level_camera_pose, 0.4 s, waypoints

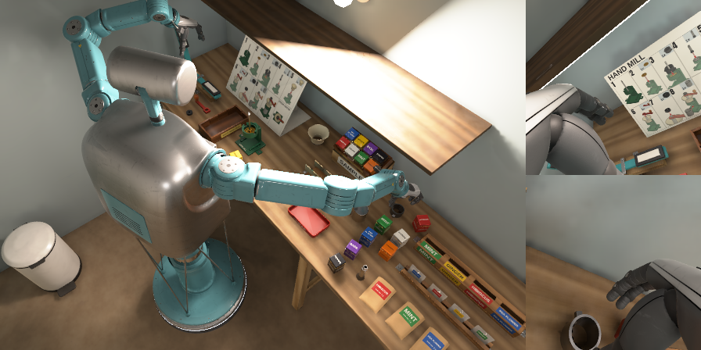R 505 1192 744, 0 100 0, 98 0 21, 64, tips 15 7 125, 24 86 126, 6 86 125. L -277 868 1251, 0 100 0, -56 0 -83, 96, tips 15 12 123, 21 -106 124, 4 -106 125. Base. Camera 2069, -1 81 59, 100 1 0
R626798436500600500598500521064t500500500i500500500m500500500 L431717563500600500444500417096t500500500i500500500m500500500 B500500500

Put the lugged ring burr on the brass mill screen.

R626810436500600500598500520064m500501500
